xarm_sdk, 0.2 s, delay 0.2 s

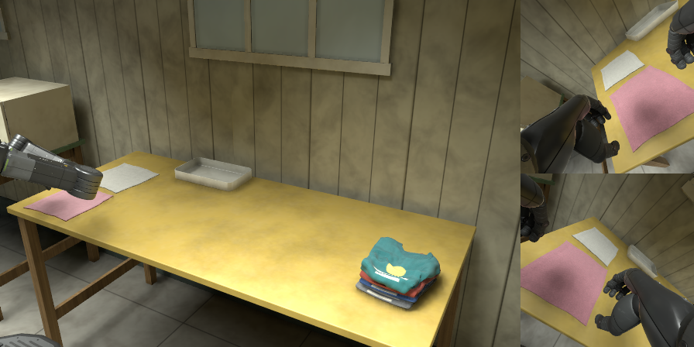R 356 -92 152, 7 0 -100, 100 0 7, 42, tips 15 18 125, 21 75 126, 4 75 125, -13 76 122, -28 77 109. L 357 100 152, 7 0 -100, -100 0 -7, 42, tips 15 -18 124, 21 -75 125, 4 -75 125, -13 -76 121, -27 -78 109. Base. Camera -725 -1627 905, 79 46 -39, 50 -87 -2
right.set_servo_cartesian([356.0, -91.6, 152.5, 176.1, 0.1, 90.2])
right.set_gripper_position(370)
right.move_thumb(15.0, 18.5, 124.5)
right.move_index(20.8, 75.2, 125.6)
right.move_middle(4.3, 75.3, 125.1)
right.move_ring(-12.7, 76.0, 121.5)
right.move_little(-28.0, 77.2, 109.0)
left.set_servo_cartesian([356.7, 99.9, 152.1, -175.8, -0.1, -90.1])
left.set_gripper_position(371)
left.move_thumb(15.2, -18.5, 124.1)
left.move_index(20.8, -75.5, 125.4)
left.move_middle(4.0, -75.3, 125.0)
left.move_ring(-12.8, -76.0, 121.5)
left.move_little(-27.4, -77.8, 109.0)
base.move(0.0, 0.0, 0.0)

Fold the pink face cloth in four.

right.set_servo_cartesian([356.9, -97.9, 138.4, 176.2, 0.1, 94.0])
right.set_gripper_position(371)
right.move_thumb(15.1, 18.3, 124.5)
right.move_index(20.8, 75.3, 125.5)
right.move_middle(4.3, 75.4, 125.1)
right.move_little(-27.9, 77.4, 109.0)
left.set_servo_cartesian([358.1, 101.8, 138.5, -176.0, -0.1, -95.0])
left.set_gripper_position(374)
left.move_thumb(15.3, -18.2, 124.1)
left.move_index(20.8, -74.9, 125.5)
left.move_middle(3.7, -75.1, 125.2)
left.move_ring(-12.8, -76.1, 121.5)
left.move_little(-27.3, -78.0, 108.9)
